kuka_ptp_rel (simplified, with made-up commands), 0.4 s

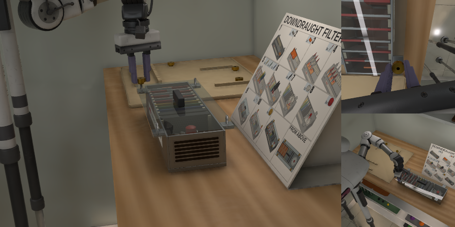R joints -28 100 84 135 79 87 -32, 494 -217 913, 0 0 -100, -97 -25 0, 25. Torso joints 604. Base. Camera 393 -1544 1232, 12 94 -30, 99 -15 -6

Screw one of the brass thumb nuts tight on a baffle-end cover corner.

PTP_REL {A1 0.11, A2 -0.57, A3 1.69, A4 0.24, A5 1.60, A6 -0.80, A7 -0.17}
GRIP(0.7)
